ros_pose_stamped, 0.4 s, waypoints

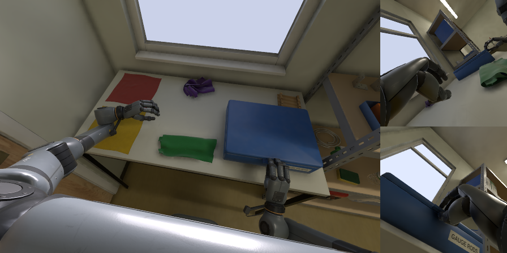R 400 -254 875, 99 -1 -17, 17 0 99, 10, tips 17 38 123, 25 62 124, 6 65 124, -14 59 120. L 556 260 869, 28 -75 -59, -21 56 -80, 27, tips 17 -25 124, 25 -68 125, 6 -68 124, -14 -68 121. Base. Head 10 56. Camera 120 12 1477, 55 10 -83, 17 -99 0
right_pose: {position: {x: 0.4001, y: -0.2545, z: 0.8753}, orientation: {x: 0.544, y: 0.538, z: 0.452, w: 0.459}}
right_gripper: {position: 0.0095}
right_thumb: {thumb_x: 0.0169, thumb_y: 0.0377, thumb_z: 0.1228}
right_index: {index_x: 0.0249, index_y: 0.0625, index_z: 0.1237}
right_middle: {middle_x: 0.0056, middle_y: 0.0649, middle_z: 0.1242}
right_ring: {ring_x: -0.0137, ring_y: 0.0592, ring_z: 0.1202}
left_pose: {position: {x: 0.5561, y: 0.2598, z: 0.8691}, orientation: {x: -0.158, y: 0.879, z: -0.443, w: 0.077}}
left_gripper: {position: 0.0267}
left_thumb: {thumb_x: 0.0168, thumb_y: -0.0250, thumb_z: 0.1236}
left_index: {index_x: 0.0254, index_y: -0.0680, index_z: 0.1247}
left_middle: {middle_x: 0.0056, middle_y: -0.0683, middle_z: 0.1244}
left_ring: {ring_x: -0.0145, ring_y: -0.0679, ring_z: 0.1206}
base: {forward: 0.0000, left: 0.0000, turn_left: 0.000}
head: {pan: 0.173, tilt: 0.978}

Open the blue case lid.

right_pose: {position: {x: 0.4001, y: -0.2545, z: 0.8903}, orientation: {x: 0.547, y: 0.541, z: 0.448, w: 0.455}}
right_gripper: {position: 0.0000}
right_thumb: {thumb_x: 0.0178, thumb_y: 0.0455, thumb_z: 0.1206}
right_index: {index_x: 0.0252, index_y: 0.0604, index_z: 0.1231}
right_middle: {middle_x: 0.0056, middle_y: 0.0611, middle_z: 0.1226}
right_ring: {ring_x: -0.0136, ring_y: 0.0589, ring_z: 0.1201}
left_pose: {position: {x: 0.5557, y: 0.2590, z: 0.8692}, orientation: {x: -0.158, y: 0.879, z: -0.443, w: 0.077}}
left_gripper: {position: 0.0271}
left_thumb: {thumb_x: 0.0166, thumb_y: -0.0249, thumb_z: 0.1237}
left_index: {index_x: 0.0252, index_y: -0.0688, index_z: 0.1246}
left_middle: {middle_x: 0.0056, middle_y: -0.0682, middle_z: 0.1245}
left_ring: {ring_x: -0.0146, ring_y: -0.0680, ring_z: 0.1206}
base: {forward: -0.0008, left: 0.0000, turn_left: 0.000}
head: {pan: 0.165, tilt: 0.982}
